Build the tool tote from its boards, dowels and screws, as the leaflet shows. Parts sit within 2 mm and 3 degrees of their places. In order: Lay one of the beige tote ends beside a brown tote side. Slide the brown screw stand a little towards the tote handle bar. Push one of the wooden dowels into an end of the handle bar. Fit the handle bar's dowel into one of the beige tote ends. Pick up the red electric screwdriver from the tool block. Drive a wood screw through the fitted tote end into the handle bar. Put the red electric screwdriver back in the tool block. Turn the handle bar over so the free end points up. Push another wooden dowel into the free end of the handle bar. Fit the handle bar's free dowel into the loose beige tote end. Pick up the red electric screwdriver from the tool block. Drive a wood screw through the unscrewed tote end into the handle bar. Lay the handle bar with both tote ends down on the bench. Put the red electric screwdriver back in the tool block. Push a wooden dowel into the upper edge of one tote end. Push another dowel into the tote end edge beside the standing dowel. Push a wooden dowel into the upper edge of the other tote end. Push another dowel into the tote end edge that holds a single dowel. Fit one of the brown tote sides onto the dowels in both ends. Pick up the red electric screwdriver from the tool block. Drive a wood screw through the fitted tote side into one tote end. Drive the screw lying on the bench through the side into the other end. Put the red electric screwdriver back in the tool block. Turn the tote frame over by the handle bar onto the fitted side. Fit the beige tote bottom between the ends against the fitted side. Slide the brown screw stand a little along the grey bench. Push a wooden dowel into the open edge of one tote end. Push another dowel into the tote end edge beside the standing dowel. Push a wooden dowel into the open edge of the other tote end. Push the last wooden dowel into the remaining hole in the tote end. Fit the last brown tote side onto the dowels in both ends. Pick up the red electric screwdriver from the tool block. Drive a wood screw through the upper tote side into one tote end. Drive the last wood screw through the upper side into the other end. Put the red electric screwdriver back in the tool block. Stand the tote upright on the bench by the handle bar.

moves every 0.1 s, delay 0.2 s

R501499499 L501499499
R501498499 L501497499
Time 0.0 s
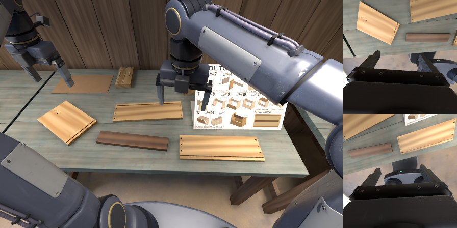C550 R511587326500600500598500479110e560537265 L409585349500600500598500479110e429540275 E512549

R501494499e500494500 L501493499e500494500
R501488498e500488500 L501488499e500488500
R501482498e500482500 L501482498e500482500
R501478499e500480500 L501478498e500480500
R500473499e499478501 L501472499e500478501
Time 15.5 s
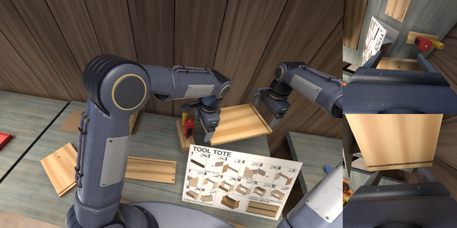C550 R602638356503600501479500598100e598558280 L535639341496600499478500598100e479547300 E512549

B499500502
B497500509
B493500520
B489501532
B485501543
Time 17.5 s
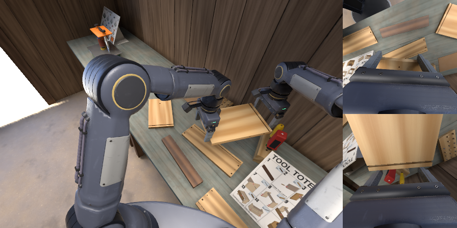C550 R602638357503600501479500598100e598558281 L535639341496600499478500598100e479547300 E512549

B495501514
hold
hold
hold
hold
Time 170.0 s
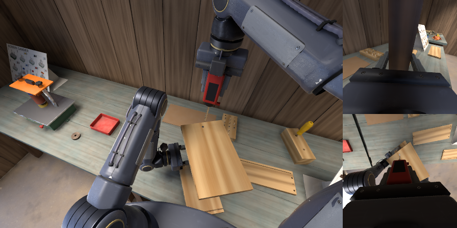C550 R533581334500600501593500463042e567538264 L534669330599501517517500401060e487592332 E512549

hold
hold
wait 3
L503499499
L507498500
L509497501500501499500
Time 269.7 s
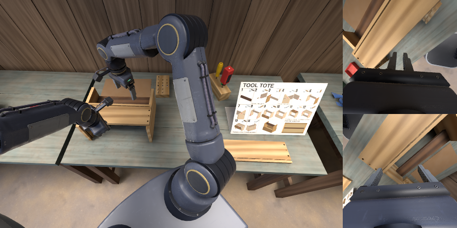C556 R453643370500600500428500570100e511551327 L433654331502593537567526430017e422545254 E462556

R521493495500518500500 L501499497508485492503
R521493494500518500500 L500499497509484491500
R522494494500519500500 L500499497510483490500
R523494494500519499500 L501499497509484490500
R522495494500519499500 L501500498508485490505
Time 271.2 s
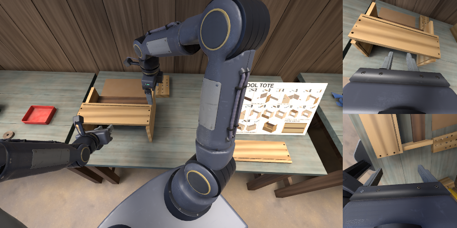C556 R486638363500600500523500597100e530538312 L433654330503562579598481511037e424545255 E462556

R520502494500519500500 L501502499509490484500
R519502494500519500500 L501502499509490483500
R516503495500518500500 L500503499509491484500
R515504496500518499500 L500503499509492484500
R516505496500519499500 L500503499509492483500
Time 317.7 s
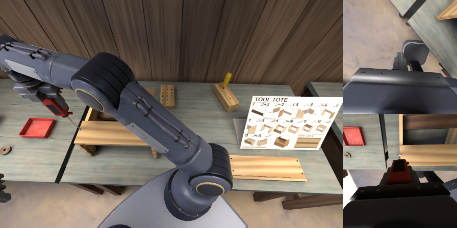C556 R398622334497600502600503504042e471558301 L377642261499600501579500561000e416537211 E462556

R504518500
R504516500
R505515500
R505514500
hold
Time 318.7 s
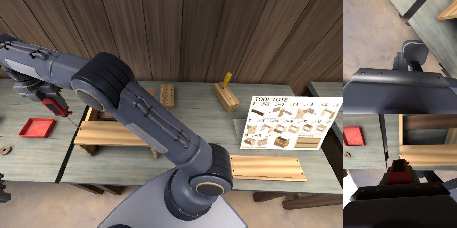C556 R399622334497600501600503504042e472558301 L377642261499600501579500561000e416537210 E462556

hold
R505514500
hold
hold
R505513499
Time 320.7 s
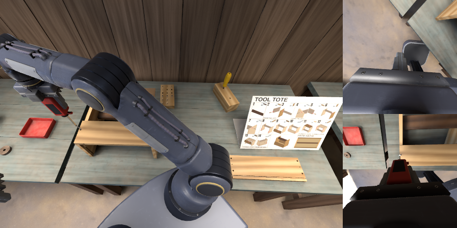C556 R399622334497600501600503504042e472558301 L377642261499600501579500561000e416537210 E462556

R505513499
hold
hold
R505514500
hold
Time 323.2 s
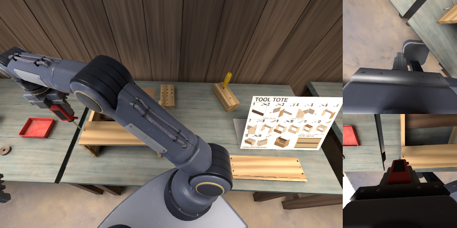C556 R400632333500600500600500504042e470560301 L377642260499600501579500561000e417537210 E462556

R501505500
R501505500
R502505500
R502505500
R502505500
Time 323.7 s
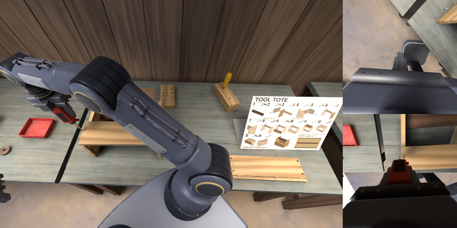C556 R400636333500600500600500504042e470561301 L377642260499600501579500561000e417537210 E462556

R502506499
R501506499
R501505500
R501505500
R502504500
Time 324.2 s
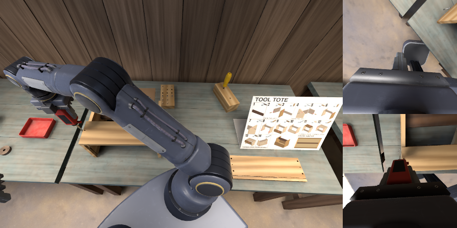C556 R400640333500600500600500504042e469562301 L377642260499600501579500561000e417537210 E462556

hold
hold
hold
R501499499
R501502499
R502505499
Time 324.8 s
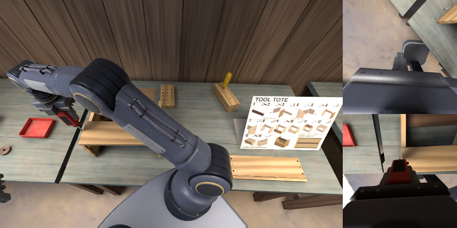C556 R400642333500600500600500504042e469562302 L377642260499600501579500561000e417537210 E462556

R502506500
R502504500
hold
hold
R501498500
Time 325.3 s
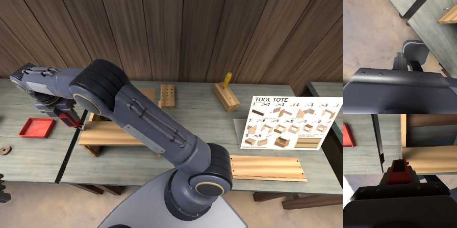C556 R400645333500600500600500504042e469563302 L377642260499600501579500561000e417537210 E462556

hold
R501500500
R502502500
R502504500
R502505500
R501504499
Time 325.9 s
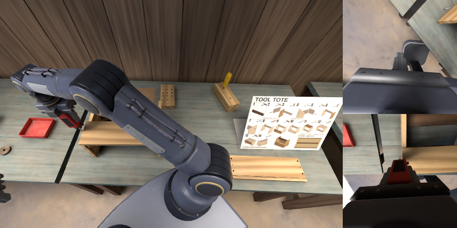C556 R400646333500600500600500504042e468563302 L377642260499600501579500561000e417537210 E462556

hold
R502499500
R502498500
hold
R501500500
R502503500
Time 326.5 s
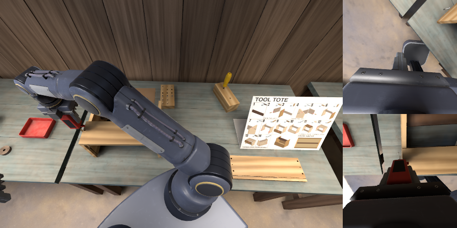C556 R400647333500600500600500504042e468564302 L377642260499600501579500561000e417537210 E462556

R502505500
R502505499
R501504499
hold
hold
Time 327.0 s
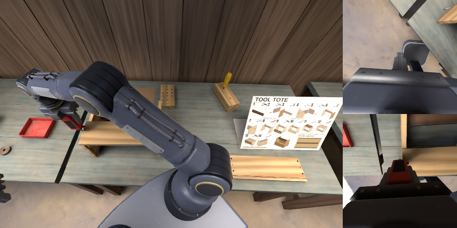C556 R400650333500600500600500504042e467565302 L377642260499600501579500561000e417537210 E462556

hold
R502499500
R502502500
R502505500
R501506500
R501504500
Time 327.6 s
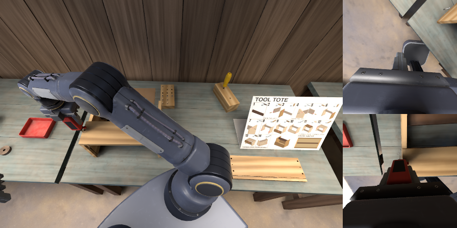C556 R400652333500600500600500504042e467565302 L377642260499600501579500561000e417537210 E462556

hold
hold
R503488500
R503476500
R502467501
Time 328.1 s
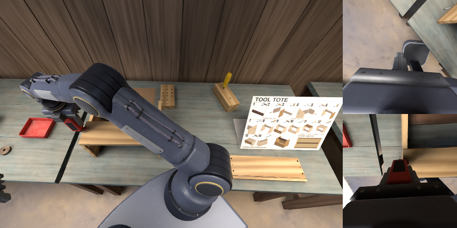C556 R399653333499600500600501504042e467566303 L377642260499600501579500561000e417537210 E462556

R506467503
R518474512
R532484523
R546492533
R554497539
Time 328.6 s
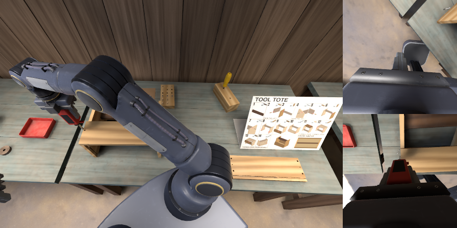C556 R404639337496600500600504504042e475557304 L377642260499600501579500561000e417537210 E462556

R555499539
R555499539
R556499540
R556499540
R556498540
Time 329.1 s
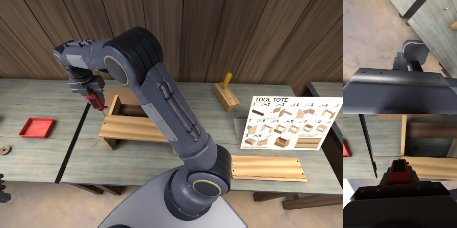C556 R429638356497600500600503504042e491550313 L377642260499600501579500561000e417537210 E462556

R555498539
R556499540
R555500539
R554499539
R554499539
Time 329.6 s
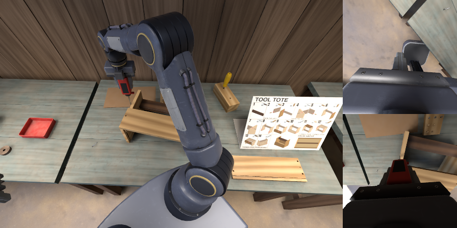C556 R454638375497600500600503504042e502548319 L377642260499600501579500561000e416537209 E462556

R554500539
R554501539
R553502538
R557504537
R553509534
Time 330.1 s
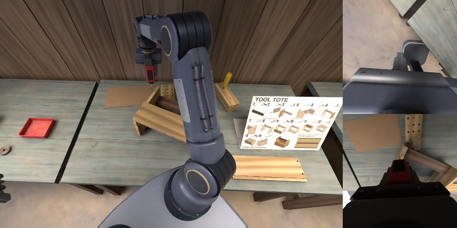C556 R483638398495600501600504504042e515553331 L377642260499600501579500561000e417537209 E462556

R545515530
R531522519
R513526509
R503523502
R500519500
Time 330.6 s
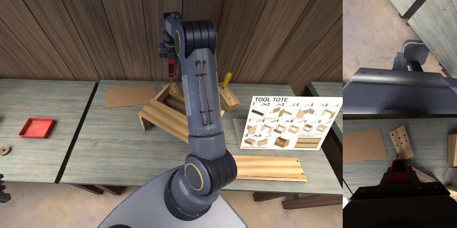C556 R504646413500600500600500504042e518563341 L377642260499600501579500561000e416537209 E462556

R500510499500500500500
hold
hold
R500498499
hold
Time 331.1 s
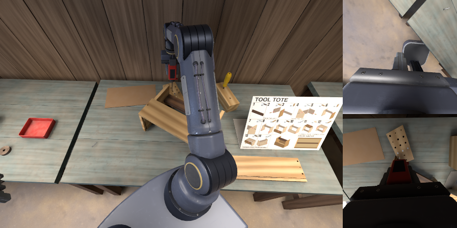C556 R505654414500600500600500504042e518565342 L377642260499600501579500561000e416537209 E462556

hold
hold
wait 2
R499498498
hold
hold
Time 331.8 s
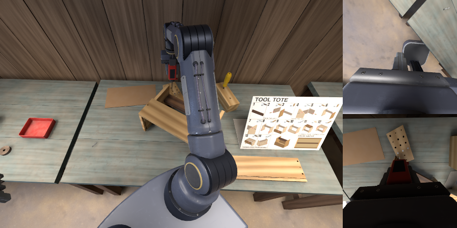C556 R504654414500600500600500504042e518565342 L377642260499600501579500561000e416537209 E462556

hold
R511497505
R521497511
R527497514
R525499513
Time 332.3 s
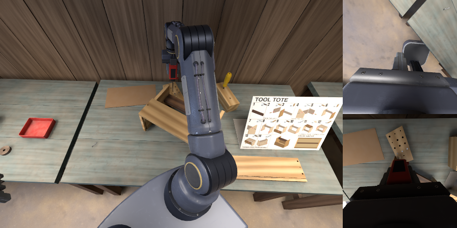C556 R509653416500600500600500504042e520566344 L377642260499600501579500561000e416537209 E462556

R518504508500500499500
R508510503
R502508500
hold
R500498499
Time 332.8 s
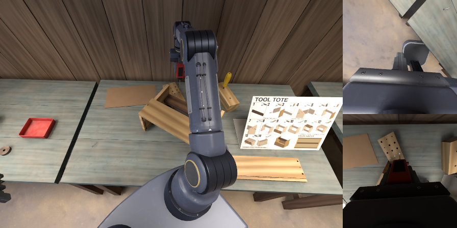C556 R516656420501600499600499504042e522571347 L377642260499600501579500561000e416537209 E462556

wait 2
R500504499
R500510500
R499512500
R499509500
R500505499
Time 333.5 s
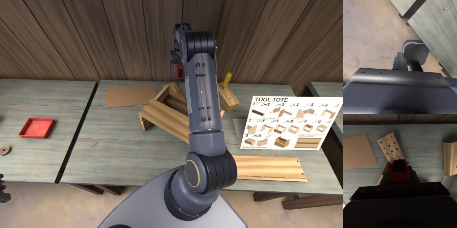C556 R516660421501600499600499504042e522573348 L377642260499600501579500561000e416537209 E462556

hold
hold
hold
R500500499
R500502499
R500503499
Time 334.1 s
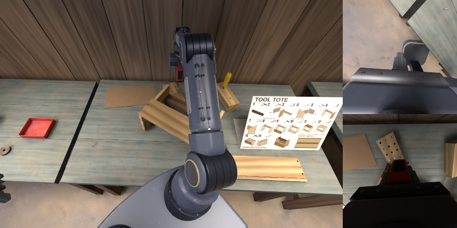C556 R516662421501600500600499504042e522574348 L377642260499600501579500561000e416537209 E462556

R500503499500499500500
R500501499500494500500
R500500499500487501500
R501500499500478501500
R501500499500471500500
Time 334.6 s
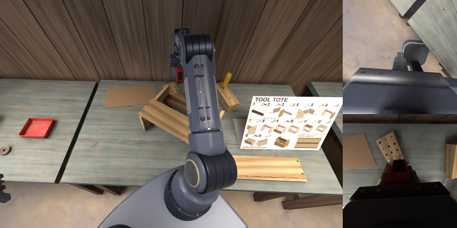C556 R515664421501600499599499510042e522575349 L377642260499600501579500561000e416537209 E462556

R501499499501465500500
R500498499501461500500
R501498499500458500500
R501498499500458500500
R501498499500459501500
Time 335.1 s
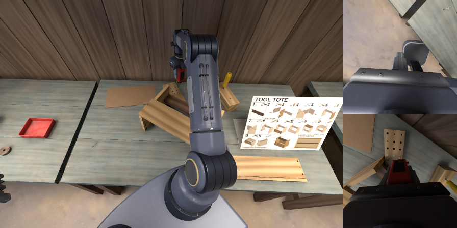C556 R516665421501600500576499565042e526575349 L377642260499600501579500561000e416537209 E462556

R500498499500460500500
R501498499500465500500
R500498499501471500500
R500498499501480500500
R500498499500487500500
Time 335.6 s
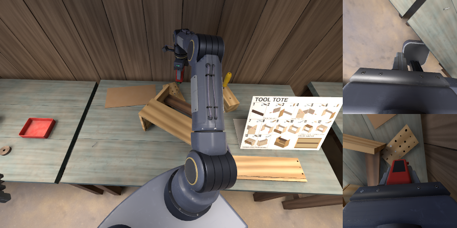C556 R516665421501600500517500599042e530575349 L377642260499600501579500561000e416537209 E462556

R501498499500494500500
hold
R500496499
R500494499
R500493499
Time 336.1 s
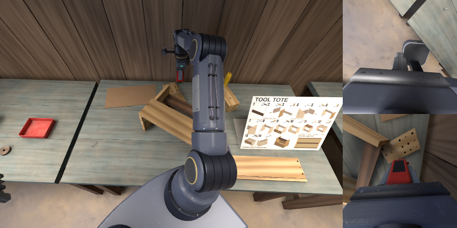C556 R516665421501600500500500600042e530575349 L377642260499600501579500561000e416537209 E462556

R500492499
R500491499
R500489498
R500488498
R500488499
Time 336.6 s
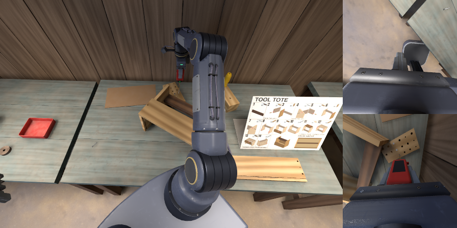C556 R516661421501600500500500600042e530573349 L377642260499600501579500561000e416537209 E462556

R500488499
R500489499
R500492498
hold
hold
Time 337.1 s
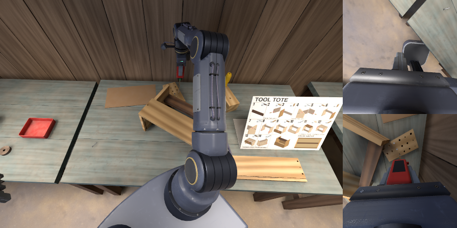C556 R516656421501600500500500600042e531572348 L377642260499600501579500561000e416537209 E462556

hold
hold
R501487499
R501475498
R502469492500502500500
R504471485500504500500
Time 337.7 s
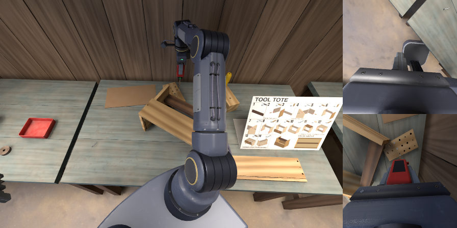C556 R516652420501600500500500600042e531570346 L377642260499600501579500561000e416537209 E462556

R507473476500506500500
R509473467500509500500
R512471457500511500500e510462465
R514469450500512500500
R515470445499512500500
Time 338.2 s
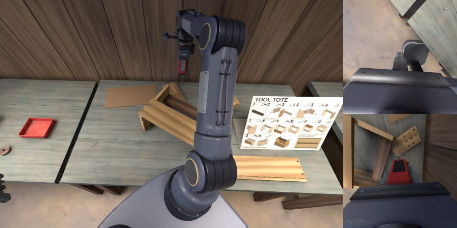C556 R520638407501600501514499599042e535554333 L377642260499600501579500561000e416537209 E462556

R516473444499511500500
R517475443499511500500
R516477444499510500500
R514481451499509500500
R512485457500509500500
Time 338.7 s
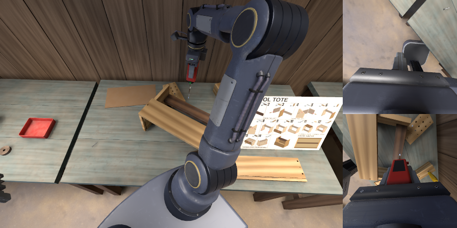C556 R528624378501600500534499594042e546537307 L377642260499600501579500561000e416537210 E462556

R511488462500508500500
R512488461499508500500
R514487454499509500500
R516486446500511500500
R518488439500513500500
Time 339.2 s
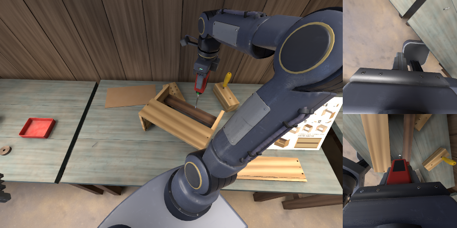C556 R535618356500600500548500588042e556534284 L376642260499600501579500561000e416537210 E462556

R518492440499514500500
R516497445499514500500
R513501454499512500500
R509507470499508500500
R505510485499504500500
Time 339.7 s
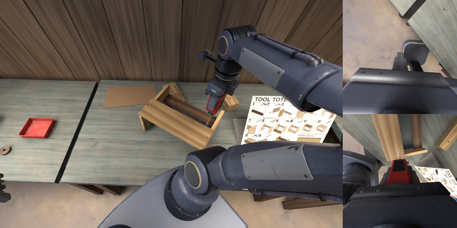C556 R543615327500600500568500574042e565540254 L376642261499600501579500561000e416537210 E462556

R502507496
hold
R500499500
hold
hold
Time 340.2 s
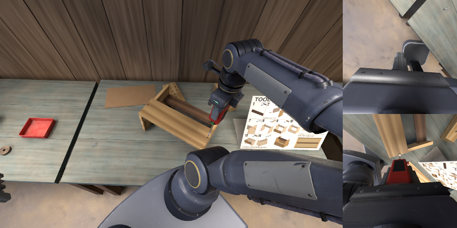C556 R544618324500600499570500571042e565541251 L376642260499600501579500561000e416537210 E462556

hold
hold
hold
R501499500
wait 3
R500502499
R501505500
R501505500
R501504499
hold
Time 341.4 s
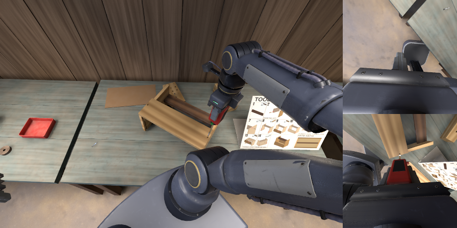C556 R544620324500600499570500571042e565541252 L376642260499600501579500561000e416537210 E462556

hold
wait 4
R500500500
R500502500
R501503500
R501503499
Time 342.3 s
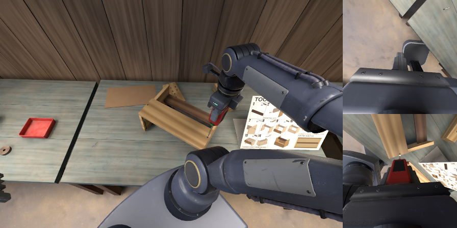C556 R544622324500600499570500571042e564540252 L376642260499600501579500561000e416537210 E462556

R501504499
R500504499
R500503499
hold
hold
